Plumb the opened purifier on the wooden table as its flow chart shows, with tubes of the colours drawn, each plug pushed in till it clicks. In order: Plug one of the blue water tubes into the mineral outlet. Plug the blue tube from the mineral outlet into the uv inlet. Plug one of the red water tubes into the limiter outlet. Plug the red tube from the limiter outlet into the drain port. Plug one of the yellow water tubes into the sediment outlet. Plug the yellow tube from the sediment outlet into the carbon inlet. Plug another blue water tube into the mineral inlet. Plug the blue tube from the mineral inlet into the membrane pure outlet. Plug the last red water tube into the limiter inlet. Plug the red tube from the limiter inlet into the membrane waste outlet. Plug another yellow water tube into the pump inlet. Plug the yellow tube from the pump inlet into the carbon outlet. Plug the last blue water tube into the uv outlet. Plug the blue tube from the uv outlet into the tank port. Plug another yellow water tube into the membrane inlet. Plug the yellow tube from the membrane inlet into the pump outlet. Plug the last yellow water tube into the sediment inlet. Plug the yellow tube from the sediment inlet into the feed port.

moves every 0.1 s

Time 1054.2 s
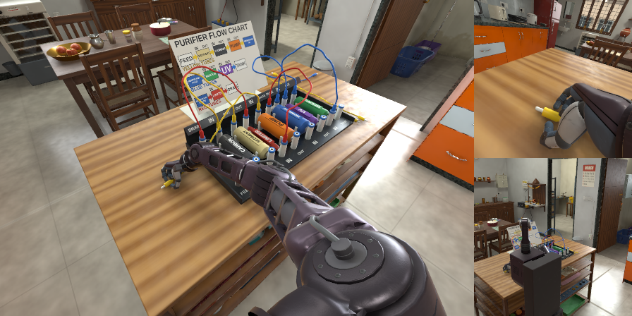C546 R439651365468587464427502569015t514520591i514559591m505536561r492534555l482532551e518596321 E459546

hold
Rm500501502
Rt500505500i500495500
Rm500500501
Ri501495500
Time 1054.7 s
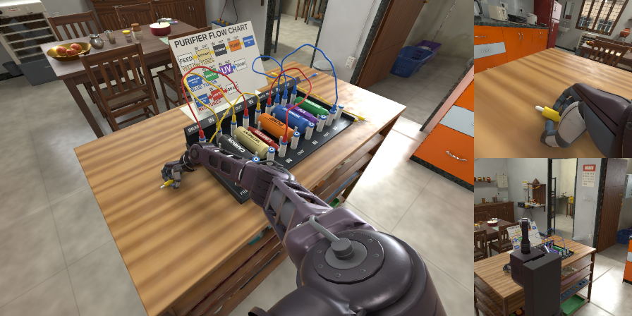C546 R439651365468587463427502569010t514523591i514555592m506537561r492534555l482532551e518596321 E459546

R500501498i501495500
Rt500501500i500495500
Rt500502500i500495500
Rt500503500i500499500
Rt500503500i500501500
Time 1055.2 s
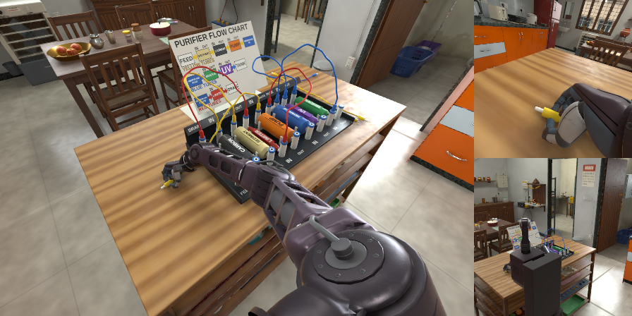C546 R439651365468587463427502569005t514526591i515550592m506536561r492534555l482532551e518596321 E459546

Rt501506497i502492496r500500499l501501498
Rt502514492i503484491m500500498r500500498l501500498
Rt503519487i504479486m500500497r500500497
R500497498t503519488l501500498
R500493499m500500497r500500498
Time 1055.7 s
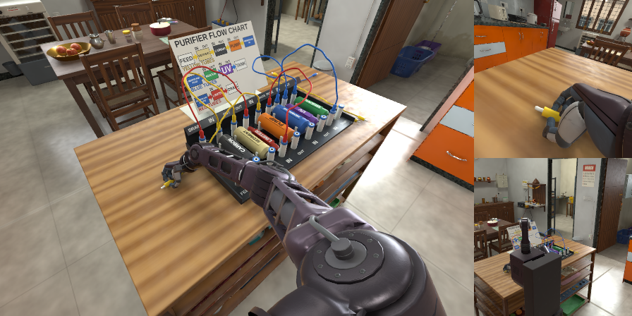C546 R440651364468587463427502569002t515528590i516548591m506536559r492534553l483533549e519596321 E459546

R502486501t503519489r500500498l501500498
R503480502i504481487m500500497r500500498l500500498
R503479502
R503482502m500500497r500500498l500500498
R501489501
